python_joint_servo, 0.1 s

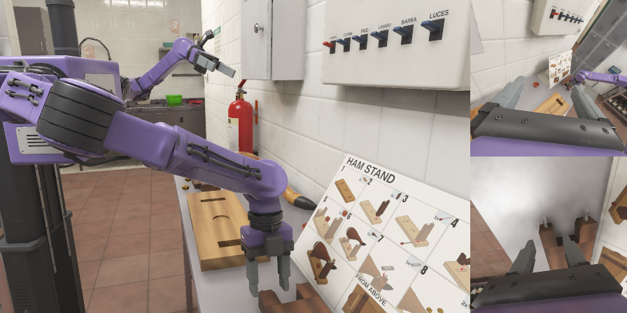R joints 87 50 66 85 58 80 -87, 545 -337 61, 4 -17 -99, 97 24 0, 54. L joints 155 98 55 135 93 56 -4, 454 220 488, 66 -64 -38, -62 -76 20, 94. Torso joints 824. Base. Camera 468 -873 469, 2 97 -25, 100 -3 -1
right.servo_j([1.516, 0.876, 1.150, 1.486, 1.005, 1.391, -1.517])
right.gripper.move(0.054)
left.servo_j([2.698, 1.713, 0.954, 2.351, 1.615, 0.982, -0.073])
left.gripper.move(0.094)
torso.move(0.824)
base.move(0.000, 0.000, 0.000)

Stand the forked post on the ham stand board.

right.servo_j([1.453, 0.845, 1.149, 1.426, 1.012, 1.322, -1.499])
